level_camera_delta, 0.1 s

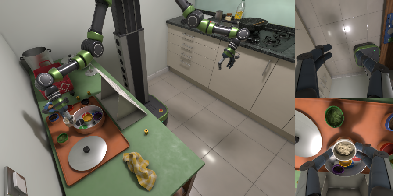R -488 649 570, -1 100 0, -72 0 69, 50, tips 0 -33 145, 12 34 147, -12 33 147. L 540 651 1020, 0 100 0, -95 0 -32, 60, tips 0 39 145, 12 -38 147, -12 -38 147. Base. Camera 1627, -4 67 74, 100 6 0

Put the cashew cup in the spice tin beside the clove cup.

R520501503501477500485t500515496i500487497m500487497 L500500500500500500501t500500500i500500500m500500500 B500500500
